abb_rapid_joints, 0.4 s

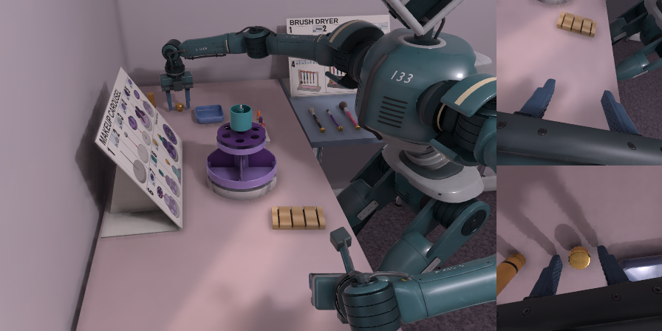R joints 82 60 -95 29 -82 81 -114, 460 -662 773, -1 -1 -100, -99 12 1, 54. L joints 89 69 -98 82 -40 91 -103, 414 318 867, -28 -71 -64, -93 37 0, 70. Torso joints 279. Base. Camera 737 713 1441, -31 -77 -56, -93 37 0
T_ROB_R: MoveAbsJ [81.8,60.2,-95.0,29.3,-82.4,80.7,-114.4], vmax, fine, tool0;
T_ROB_R: g_MoveTo 53.6;
T_ROB_L: MoveAbsJ [88.8,69.0,-98.1,81.6,-40.0,91.0,-102.9], vmax, fine, tool0;
T_ROB_L: g_MoveTo 69.7;
Set_torso [279.4];
Set_base [0.0,0.0,0.0];

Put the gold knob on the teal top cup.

T_ROB_R: MoveAbsJ [81.6,59.8,-95.0,28.5,-82.3,80.6,-114.8], vmax, fine, tool0;
T_ROB_R: g_MoveTo 7.5;
